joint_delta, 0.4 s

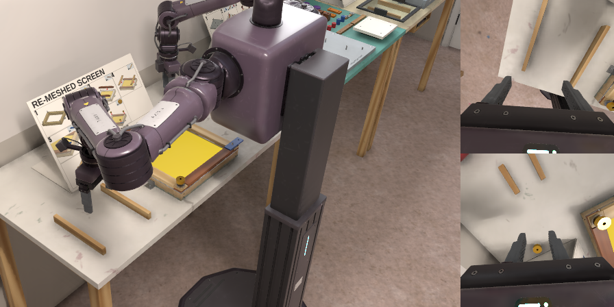R joints 91 31 -114 74 -68 7 69, 559 -214 112, -1 0 -100, -91 43 0, 39. L joints 95 104 -107 133 -81 -10 -47, 268 388 166, 0 0 -100, 26 -97 0, 90. Torso joints 825. Base. Camera -576 1069 1131, 44 -66 -61, -80 -59 7

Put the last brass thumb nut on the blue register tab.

R497446462382548589213500 L500501500501500500500500
